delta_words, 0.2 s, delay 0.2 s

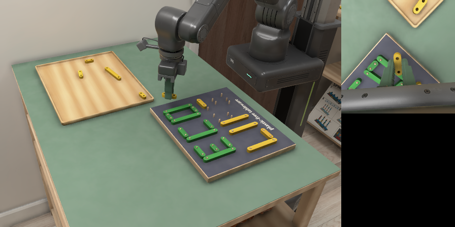R 16 584 902, -1 100 1, 23 0 97, 13. Base. Camera 654, 2 59 81, 100 -3 0

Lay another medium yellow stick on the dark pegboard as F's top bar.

R right 110 down 4 near 47 cw 37 close 13 B500500500
